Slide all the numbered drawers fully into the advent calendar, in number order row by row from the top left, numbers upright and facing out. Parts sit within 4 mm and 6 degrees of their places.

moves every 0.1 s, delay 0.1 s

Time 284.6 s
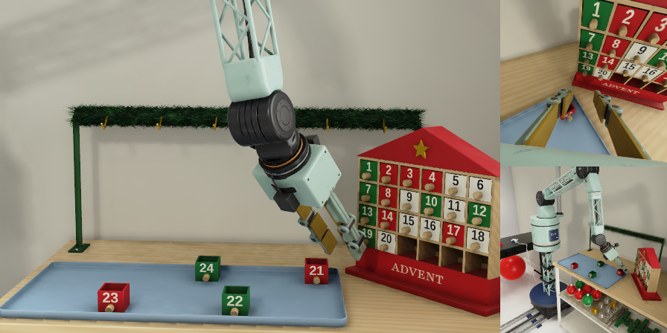C509 R541589605543574551577499436054e469413569

R489496490500481501500
R490495491501481501500
R490495491501481501500
R490495490500481501500
R490495491500482501500
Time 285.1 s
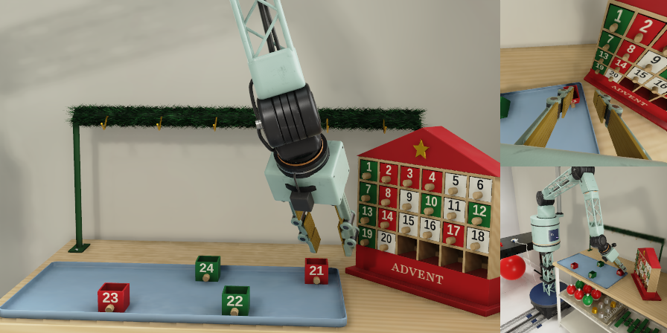C509 R535586601523575562594499466054e468416560

R491497492501483501500
R491499493501485501500
R492504495500488501500
R493507498500491500500
R496510501500495500500
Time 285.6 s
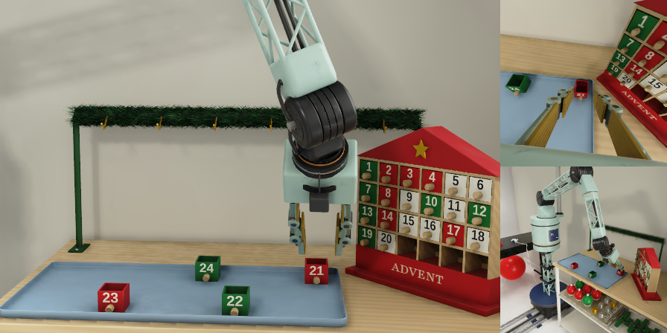C509 R530587597507574566600500490054e469421557

R498510502
hold
R501501501500500500500
hold
R500500500
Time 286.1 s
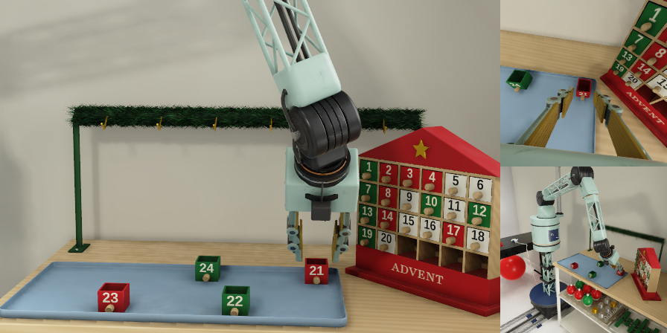C509 R530589598505574567600500492054e470423558

hold
R500501501
R501503503
R501506505
R500509506
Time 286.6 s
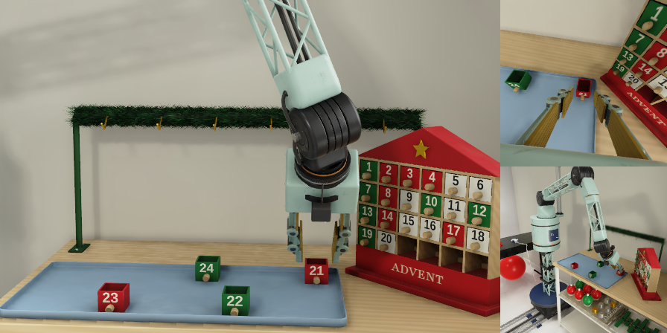C509 R530590599505574567600500492054e470424558

R500512506
R500515506
R500514505
R500511504
R500506503
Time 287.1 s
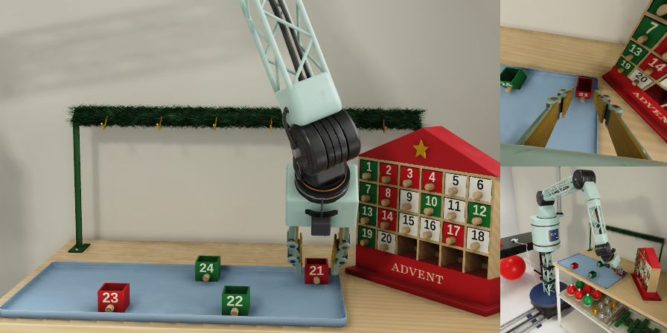C509 R530597602505574567600500492054e472430560

R500504502
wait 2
R500500500
hold
R500500500500500500460
R500500500500500500460
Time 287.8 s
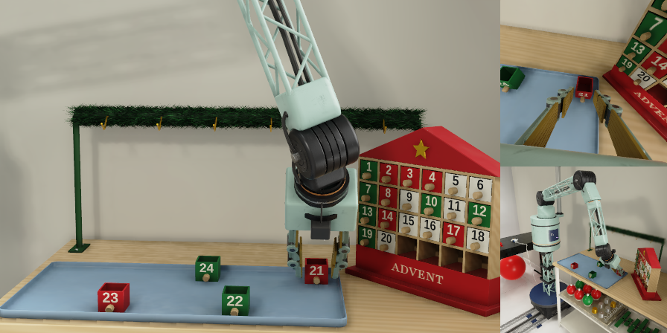C509 R530598603505574567600500492054e473431560

R500500500500500500460
R500500500500500500460
R500500500500500500490
R500500500500500500490
R500500500500500500490
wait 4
R500494499
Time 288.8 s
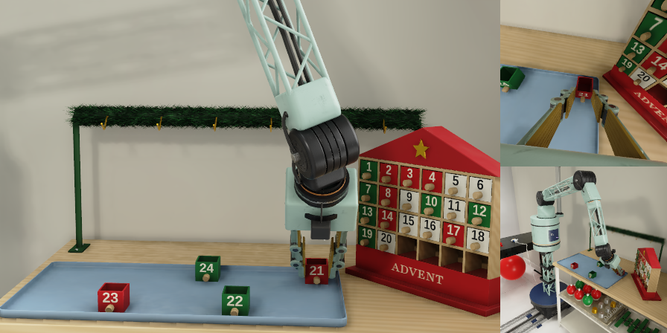C509 R530598603505574567600500492043e473431560

R500486497
R499475495
R500469493
R502470492500502500500
R504476491501504500500
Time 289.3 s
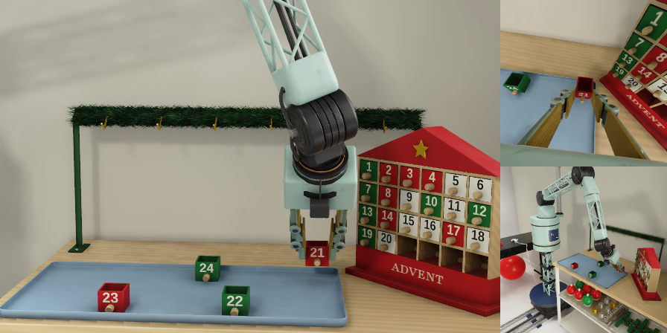C509 R530586600507575566599499490043e469419559

R506483491502508500500
R509488490503513500500
R512494489503516499500
R515498487503517498500
R516501487503518498500
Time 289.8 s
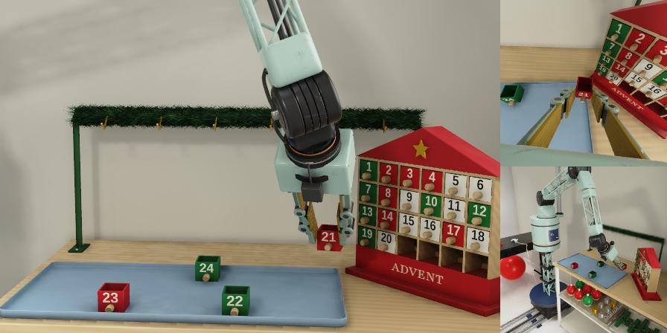C509 R536580594523572565594500467043e465414555

R515503487502519498500
R515505489502519498500
R516506490502519498500
R517506492502519498500
R517506495501518498500
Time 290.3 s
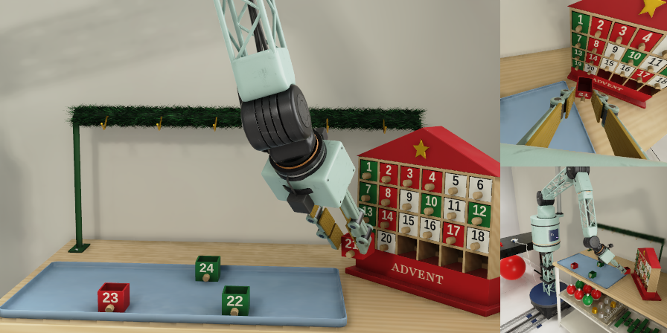C509 R544583588546568557578500437043e465415553

R516506498501516498500
R517505501501514498500
R518505505500510499500
R518504508500507499500
R515504510
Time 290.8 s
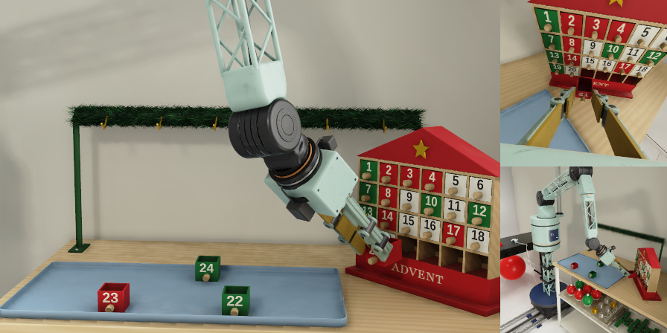C509 R554585589558566547562501422043e468418559

R510502508
R505500504
hold
hold
hold
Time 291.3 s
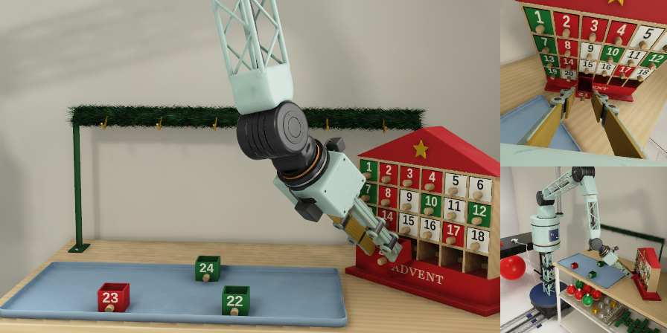C509 R556586591560566546561500421043e469418561

R503500502
R505500504
R506501506
R505500505
R505499504499501501500
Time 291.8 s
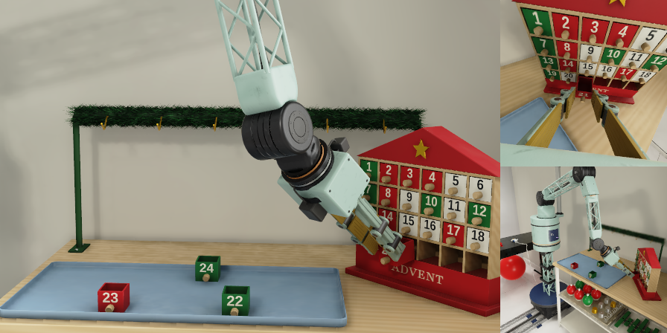C509 R559586593559566547562500421043e470419563

R505499503498500502500
R506498505497500504500
R509497507496500505500
R511497509495500504500
R511497509496501504500
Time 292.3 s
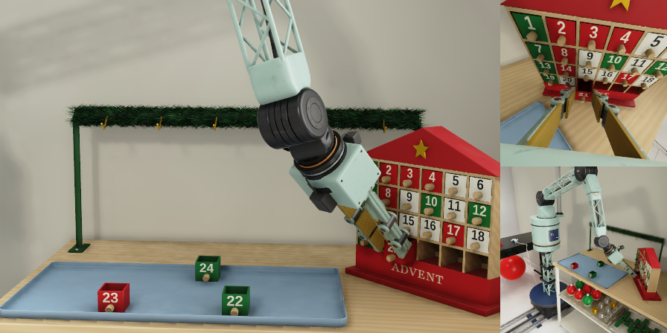C509 R563585596555571543562500421043e470416569

R509498508497501503500
R507499506
R505500503
hold
hold
